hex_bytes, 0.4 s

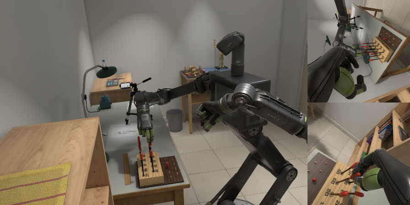R -72 614 1136, 0 100 1, 10 1 -99, 2, tips 14 38 124, 24 55 125, 6 57 125, -10 43 56, -22 42 51. L 148 436 862, -67 74 -4, 4 -2 -100, 10, tips 18 -29 106, 18 -64 108, 7 -44 74, -10 -40 66, -21 -39 60. Base. Camera 837, -3 34 94, 100 8 0

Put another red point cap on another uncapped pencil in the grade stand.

802800889800800800FFF800800800800800800800800800800800800800800800800800800800800800E5D800800800800800800800800800800800800800800800800800800
